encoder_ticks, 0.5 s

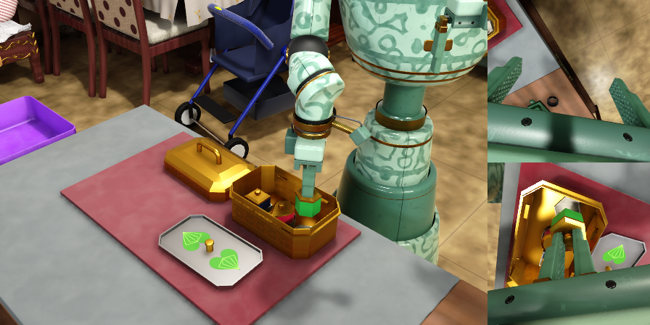R joints 13 4 6 99 129 141 -136, 402 -297 142, 1 0 -100, 97 -24 1, 12. L joints 90 10 -91 105 123 -109 130, 348 -22 356, 0 0 -100, 0 100 0, 110. Torso joints 477. Base. Camera 1198 -446 750, -82 3 -57, 4 100 -1
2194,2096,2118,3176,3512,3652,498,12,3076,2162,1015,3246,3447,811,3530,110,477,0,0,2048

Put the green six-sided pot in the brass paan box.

2184,2027,2190,3080,3569,3445,558,0,3076,2162,1015,3246,3447,811,3530,110,477,0,0,2048
